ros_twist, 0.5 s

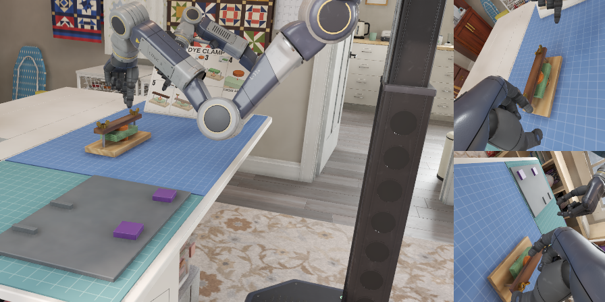R 575 -122 185, 33 9 -94, -25 97 0, 39, tips 15 10 125, 15 84 125, 6 43 74, -10 40 66, -21 39 59. L 566 149 184, 0 0 -100, -63 77 0, 15, tips 15 -26 124, 15 -68 125, 6 -43 74, -10 -40 66, -21 -39 60. Base. Camera 31 1125 435, 24 -91 -32, -96 -28 6

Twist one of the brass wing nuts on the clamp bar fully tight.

right_twist: {linear: {x: -0.004, y: 0.001, z: 0.004}, angular: {x: 0.00, y: 0.00, z: 0.00}}
right_gripper: {position: 0.039}
right_thumb: {thumb_x: 0.000, thumb_y: 0.000, thumb_z: 0.000}
right_index: {index_x: 0.000, index_y: 0.000, index_z: 0.000}
right_middle: {middle_x: 0.000, middle_y: 0.000, middle_z: 0.000}
right_ring: {ring_x: 0.000, ring_y: 0.000, ring_z: 0.000}
right_little: {little_x: 0.000, little_y: 0.000, little_z: 0.000}
left_twist: {linear: {x: -0.005, y: -0.001, z: 0.003}, angular: {x: 0.00, y: 0.00, z: 0.00}}
left_gripper: {position: 0.015}
left_thumb: {thumb_x: 0.000, thumb_y: 0.000, thumb_z: 0.000}
left_index: {index_x: 0.000, index_y: 0.000, index_z: 0.000}
left_middle: {middle_x: 0.000, middle_y: 0.000, middle_z: 0.000}
left_ring: {ring_x: 0.000, ring_y: 0.000, ring_z: 0.000}
left_little: {little_x: 0.000, little_y: 0.000, little_z: 0.000}
cmd_vel: {linear: {x: 0.000, y: 0.000}, angular: {z: 0.000}}
